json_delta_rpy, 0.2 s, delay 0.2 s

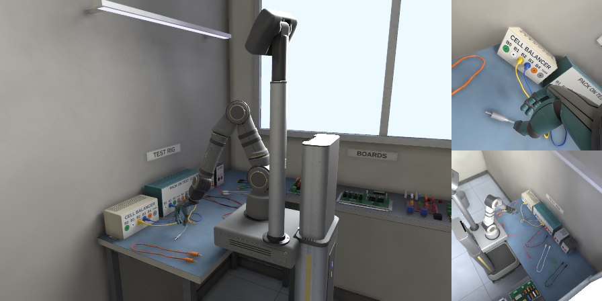R 378 122 59, -1 11 -99, 98 -18 -3, 20, tips 13 23 104, 17 56 106, 4 56 105. Base. Camera -379 997 625, 51 -83 -22, -86 -51 -2

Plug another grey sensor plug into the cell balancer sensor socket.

{"arm": {"position": {"x": 0.3, "y": 6.7, "z": -9.6}, "rotation": {"roll": -0.2, "pitch": 0.0, "yaw": 6.8}}}
